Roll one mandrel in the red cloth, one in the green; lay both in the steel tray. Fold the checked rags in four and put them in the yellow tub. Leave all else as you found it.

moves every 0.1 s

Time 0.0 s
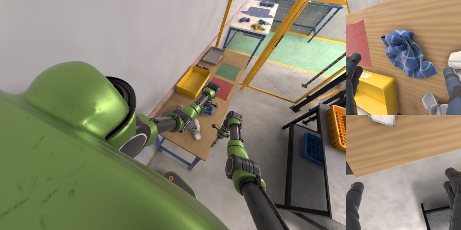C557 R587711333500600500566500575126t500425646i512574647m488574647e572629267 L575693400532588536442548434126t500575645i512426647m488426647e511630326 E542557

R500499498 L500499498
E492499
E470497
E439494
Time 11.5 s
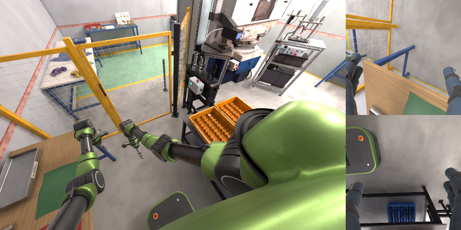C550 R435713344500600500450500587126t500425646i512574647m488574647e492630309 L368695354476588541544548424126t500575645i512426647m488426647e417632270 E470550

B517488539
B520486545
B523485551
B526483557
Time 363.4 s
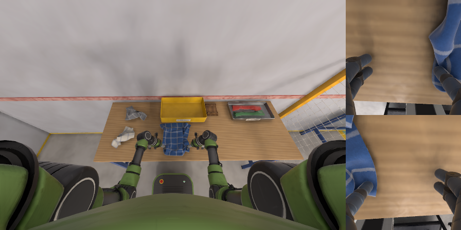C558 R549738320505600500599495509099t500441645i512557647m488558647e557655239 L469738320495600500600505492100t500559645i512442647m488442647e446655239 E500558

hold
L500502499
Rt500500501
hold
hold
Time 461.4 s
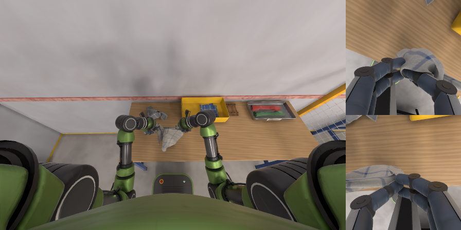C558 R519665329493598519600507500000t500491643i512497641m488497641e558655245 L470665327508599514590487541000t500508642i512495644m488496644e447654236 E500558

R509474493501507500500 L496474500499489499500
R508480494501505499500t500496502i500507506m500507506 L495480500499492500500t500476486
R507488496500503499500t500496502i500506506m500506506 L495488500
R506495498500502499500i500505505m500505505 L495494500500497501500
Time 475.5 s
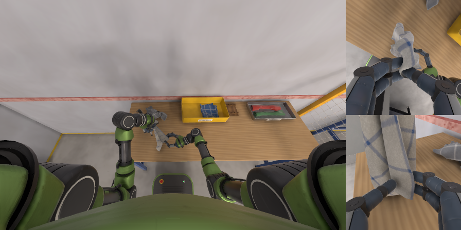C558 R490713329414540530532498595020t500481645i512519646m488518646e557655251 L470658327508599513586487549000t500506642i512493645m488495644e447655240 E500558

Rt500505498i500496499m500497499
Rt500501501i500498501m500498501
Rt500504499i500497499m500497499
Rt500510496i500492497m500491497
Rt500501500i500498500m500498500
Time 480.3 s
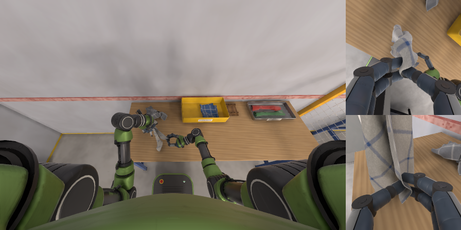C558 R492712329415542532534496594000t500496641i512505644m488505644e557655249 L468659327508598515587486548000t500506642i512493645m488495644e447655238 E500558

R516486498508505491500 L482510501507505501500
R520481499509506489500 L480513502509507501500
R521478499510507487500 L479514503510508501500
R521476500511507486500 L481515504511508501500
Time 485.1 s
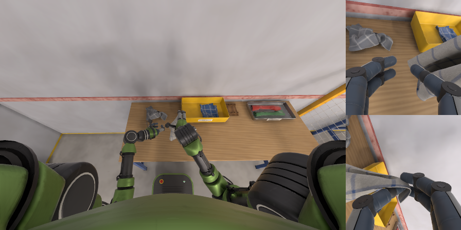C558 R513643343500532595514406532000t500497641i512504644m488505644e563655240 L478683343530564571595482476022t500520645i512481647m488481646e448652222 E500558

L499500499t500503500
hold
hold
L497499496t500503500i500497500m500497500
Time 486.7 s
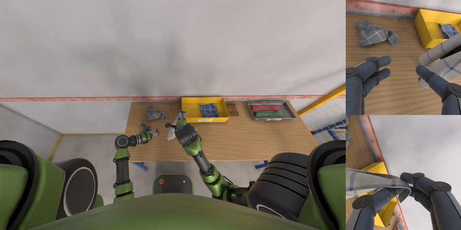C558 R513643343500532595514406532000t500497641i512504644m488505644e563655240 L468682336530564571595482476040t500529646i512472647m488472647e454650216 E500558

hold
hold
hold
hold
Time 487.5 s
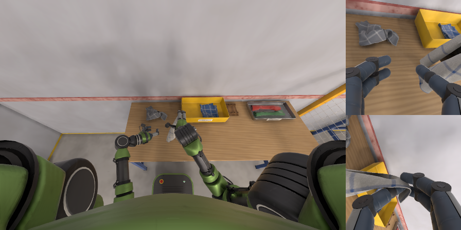C558 R513643343500532595514406532000t500497641i512504644m488505644e563655240 L468682336530564571595482476040t500529646i512472647m488472647e454650216 E500558

hold
hold
hold
hold
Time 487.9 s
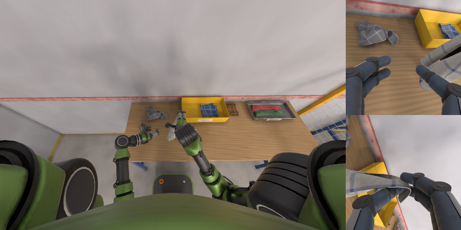C558 R513643343500532595514406532000t500497641i512504644m488505644e563655240 L468682336530564571595482476040t500529646i512472647m488472647e454650216 E500558

hold
hold
hold
hold
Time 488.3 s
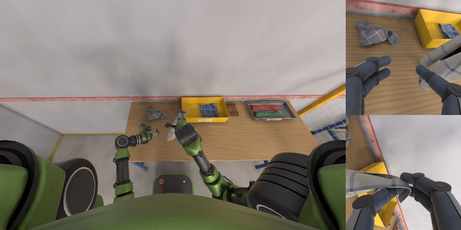C558 R513643343500532595514406532000t500497641i512504644m488505644e563655240 L468682336530564571595482476040t500529646i512472647m488472647e454650216 E500558

hold
hold
hold
hold
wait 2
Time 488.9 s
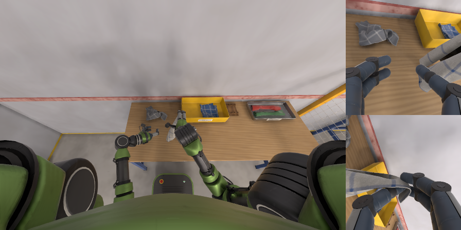C558 R513643343500532595514406532000t500497641i512504644m488505644e563655240 L468682336530564571595482476040t500529646i512472647m488472647e454650216 E500558

hold
hold
hold
hold
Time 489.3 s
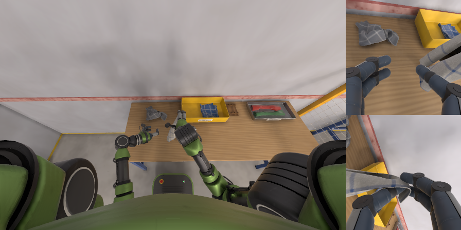C558 R513643343500532595514406532000t500497641i512504644m488505644e563655240 L468682336530564571595482476040t500529646i512472647m488472647e454650216 E500558

hold
hold
hold
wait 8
R500499499499501502500
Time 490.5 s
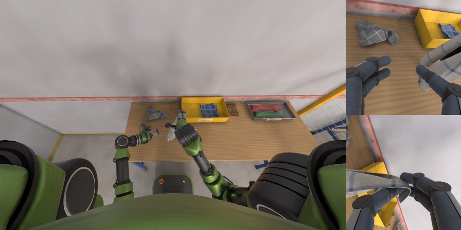C558 R513643343500532595514406532000t500497641i512504644m488505644e563655240 L468682336530564571595482476040t500529646i512472647m488472647e454650216 E500558

R500499500498503505500
R501498500496505508500
R501498501495506511500
R500498501494508513500
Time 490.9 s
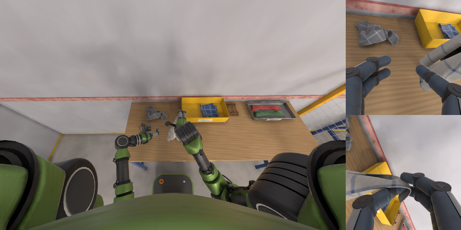C558 R513643343501535594521408534000t500497641i512504644m488505644e561655242 L468682336530564571595482476040t500529646i512472647m488472647e454650216 E500558

R500498501493509514500
R500498501492510515500
R500497502492510516500
R501498502492510516500
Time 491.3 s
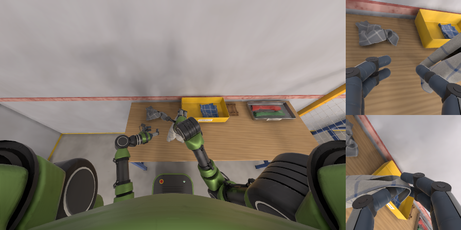C558 R513643344505545589542418539000t500497641i512504644m488504644e558655245 L468682336530564571595482476040t500529646i512472647m488472647e454650216 E500558

R501498502493509516500
R501497502493509516500
R501497502493509516500
R501497502492510515500
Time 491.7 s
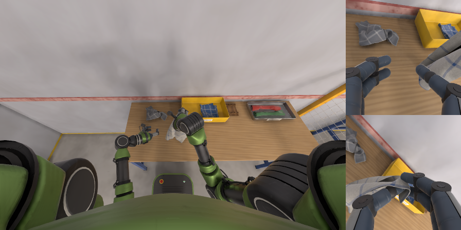C558 R514642345505554584561432540000t500497641i512504644m488504644e556655248 L468682336530564571595482476040t500529646i512472647m488472647e454650216 E500558

R501498502492510515500
R501498502492510516500
R502498502493510516500
R502497502493510516500
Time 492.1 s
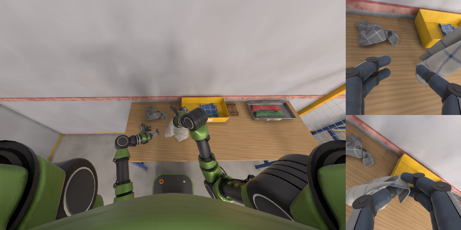C558 R514642346504562578577448537000t500497641i512504644m488504644e555655252 L468682335530564571595482476040t500529646i512472647m488472647e454650216 E500558

R502498501493510515500
R501498501492510515500
R501498502492511515500
R501498502492512513500
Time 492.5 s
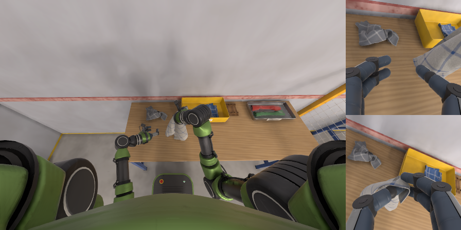C558 R514642347501570571589467531000t500497641i512505645m488504644e554655254 L468682336530564571595482476040t500529646i512472647m488472647e454650216 E500558

R501498502492513512500
R500498502492514511500
R501497503492515510500
R500497502492515510500
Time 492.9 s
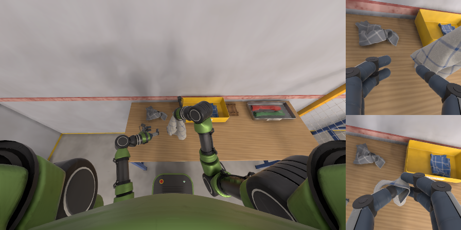C558 R514641348503577564597482518000t500497641i512505645m488504644e553654257 L468682335530564571595482476040t500529646i512472647m488472647e454650216 E500558

R501498502492515510500i500482490
R501498502492515510500
R501498503491515510500
R501498502491515510500
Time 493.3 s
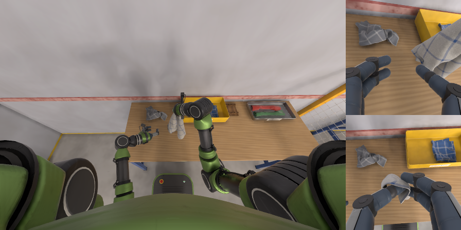C558 R515641349504584555600495501000t500497641i512505645m488504644e552654261 L468682335530564571595482476040t500529646i512472647m488472647e454650216 E500558

R501498502491515510500
R501498503492515510500
R501498503492515510500
R501498502492515510500
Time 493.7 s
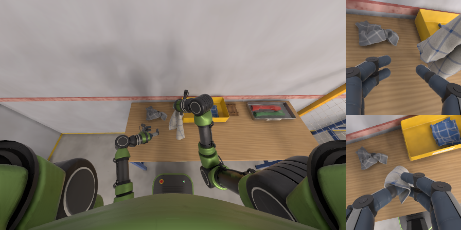C558 R515641350502589545598506483000t500497641i512505645m488504644e551653265 L468682335530564571595482476040t500529646i512472647m488472647e454650216 E500558

R502498502492515510500
R502498503492515510500
R502498503492515510500
R501498503492514510500
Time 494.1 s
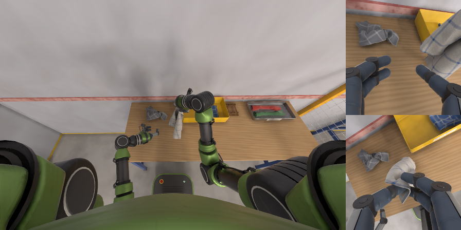C558 R515640351499594535592515464000t500498641i512505645m488504644e551652268 L468682335530564571595482476040t500529646i512472647m488472647e454650216 E500558

R501498502493513509500
R501499502494510507500
R501499501496508505500
hold
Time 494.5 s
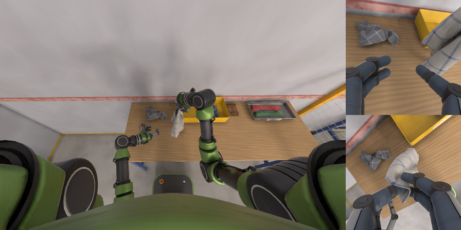C558 R515640352494596528585520451000t500498641i512504645m488504644e551652270 L468682335530564571595482476040t500529646i512472647m488472647e454650216 E500558

R501499499499502501500
hold
hold
hold
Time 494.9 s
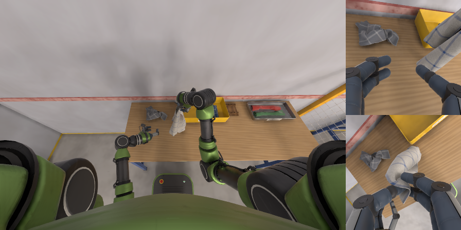C558 R516640352494596528584520450000t500498640i512504645m488504644e551652270 L468682335530564571595482476040t500529646i512472647m488472647e454650216 E500558

hold
hold
R500499498
hold
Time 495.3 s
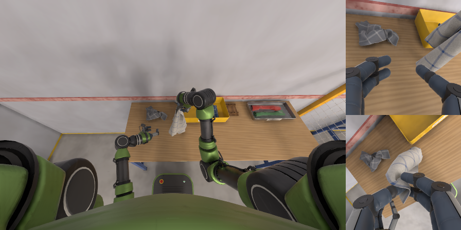C558 R515640352494596528584520450000t500498640i512504645m488504644e551652270 L468682335530564571595482476040t500529646i512472647m488472647e454650216 E500558

hold
hold
hold
hold
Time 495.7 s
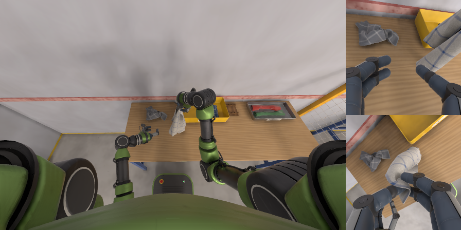C558 R515640352494596528584520450000t500498640i512504645m488504644e551652270 L468682335530564571595482476040t500529646i512472647m488472647e454650216 E500558

hold
hold
hold
hold
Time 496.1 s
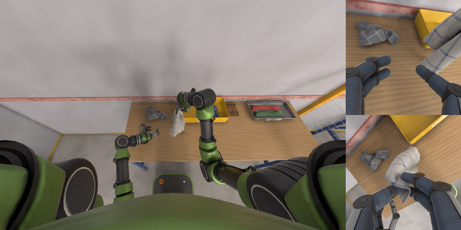C558 R515640352494596528584520450000t500498640i512504645m488504644e551652270 L468682335530564571595482476040t500529646i512472647m488472647e454650216 E500558

hold
hold
hold
hold
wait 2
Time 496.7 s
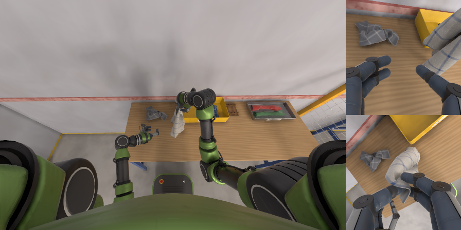C558 R515640352494596528584520450000t500498640i512504645m488504644e551652270 L468682335530564571595482476040t500529646i512472647m488472647e454650216 E500558

hold
hold
hold
hold
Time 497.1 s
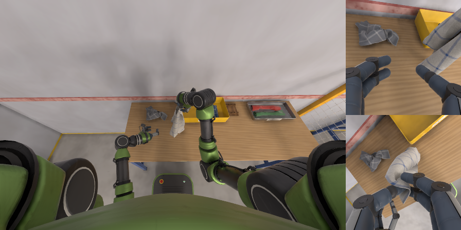C558 R515640352494596528584520450000t500498640i512504645m488504644e551652270 L468682335530564571595482476040t500529646i512472647m488472647e454650216 E500558

hold
hold
hold
hold
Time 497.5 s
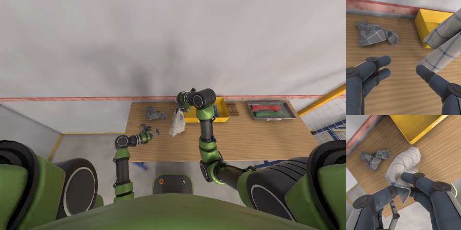C558 R515640352494596528584520450000t500498640i512504645m488504644e551652270 L468682335530564571595482476040t500529646i512472647m488472647e454650216 E500558

hold
hold
hold
hold
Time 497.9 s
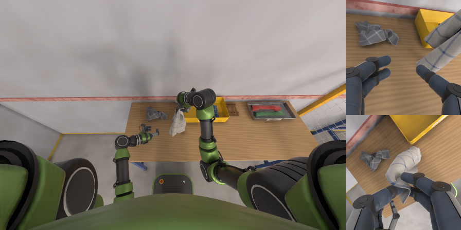C558 R515640352494596528584520450000t500498640i512504645m488504644e551652270 L468682335530564571595482476040t500529646i512472647m488472647e454650216 E500558

hold
hold
hold
hold
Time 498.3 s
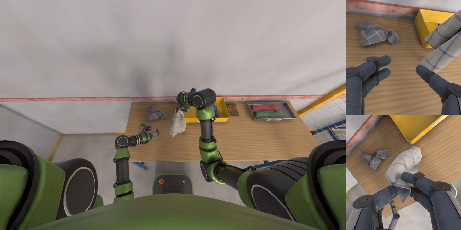C558 R515640352494596528584520450000t500498640i512504645m488504644e551652270 L468682335530564571595482476040t500529646i512472647m488472647e454650216 E500558

hold
hold
hold
hold
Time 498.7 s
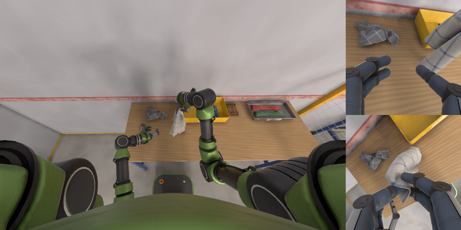C558 R515640352494596528584520450000t500498640i512504645m488504644e551652270 L468682335530564571595482476040t500529646i512472647m488472647e454650216 E500558

hold
hold
hold
hold
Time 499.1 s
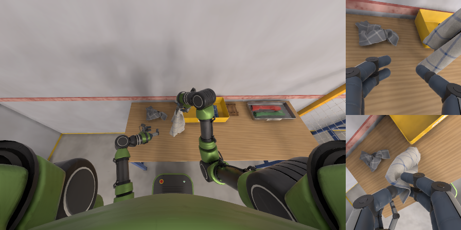C558 R515640352494596528584520450000t500498640i512504645m488504644e551652270 L468682335530564571595482476040t500529646i512472647m488472647e454650216 E500558

hold
hold
hold
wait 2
L500500499501502500500t500501500
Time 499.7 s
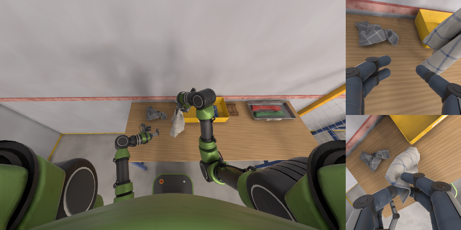C558 R515640352494596528584520450000t500498640i512504645m488504644e551652270 L468682335530564571595482476040t500529646i512472647m488472647e454650216 E500558

L500500499503505499500i500499500m500499500
L500500500504508499500t500501500
L501501501506511499500t500502500i500498500m500498500
L502502502507514499500
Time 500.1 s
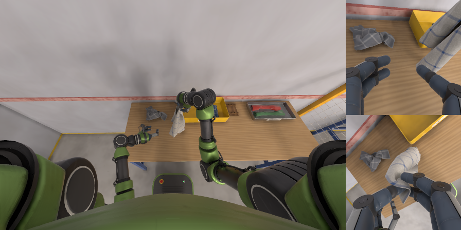C558 R515640352494596528584520450000t500498640i512504645m488504644e551652270 L468683336538560571592483465043t500530646i512471647m488471647e455651219 E500558

L503503504508515498500t500502500i500498500m500498500
L504503506508516498500i500498500m500498500
L506504507508516498500t500502500i500498500m500498500
L508505508508517498500i500498500m500498500
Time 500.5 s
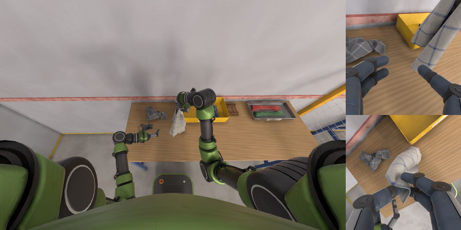C558 R515640352494596528584520450000t500498640i512504645m488504644e551652270 L470684338551553568585485449046t500532646i512469647m488469647e454653226 E500558

L509505510508517498500t500502500i500498500m500498500
L510506511508517498500
L512507512508517499500t500502500i500498500m500498500
L513507513508516499500t500502500m500498500
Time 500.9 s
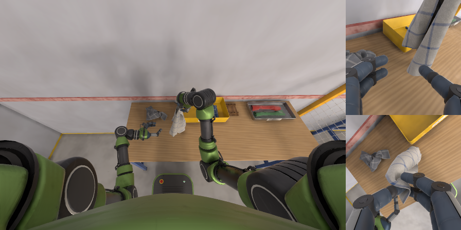C558 R515640352494596528584520450000t500498640i512504645m488504644e551652270 L474686342566544560570490430050t500534646i512467647m488467647e450654237 E500558

L514507514508516499500t500503500i500497500m500497500
L515508515508516498500t500502500i500498500m500498500
L516509516508517498500t500502500i500498500m500498500
L518509517508516498500
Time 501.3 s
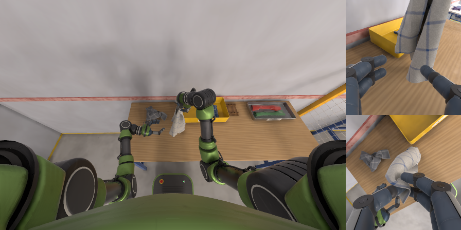C558 R515640352494596528584520450000t500498640i512504645m488504644e551652270 L479689346577538551557495418054t500536646i512465647m488465647e446655249 E500558

L519509519507514499500
L523510521505510499500i500499500
L526510522502505500500
L525509520
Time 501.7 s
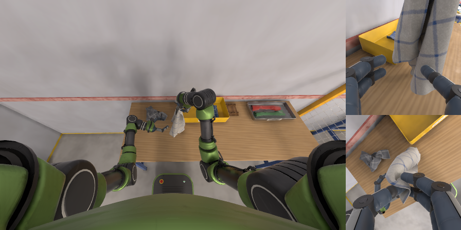C558 R516640352494596528584520450000t500498640i512504645m488504644e551652269 L487692354584534543546500411055t500537646i512464647m488465647e445653262 E500558

L521507515
L514505509
hold
hold
